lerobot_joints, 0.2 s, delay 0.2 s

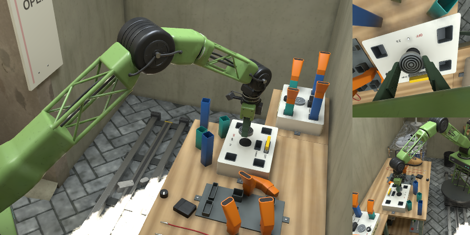R joints -4 52 71 0 58 49, 1037 66 123, -1 0 -100, 72 70 -1, 53. Torso joints 563. Base. Camera 239 -874 1049, 38 72 -58, 89 -46 1
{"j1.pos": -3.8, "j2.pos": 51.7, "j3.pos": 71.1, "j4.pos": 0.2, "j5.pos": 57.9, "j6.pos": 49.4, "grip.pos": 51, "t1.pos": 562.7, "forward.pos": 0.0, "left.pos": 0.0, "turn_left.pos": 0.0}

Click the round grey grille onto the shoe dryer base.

{"j1.pos": -3.8, "j2.pos": 53.4, "j3.pos": 71.1, "j4.pos": 0.2, "j5.pos": 55.7, "j6.pos": 49.4, "grip.pos": 41, "t1.pos": 562.8, "forward.pos": 0.1, "left.pos": -0.1, "turn_left.pos": 0.0}
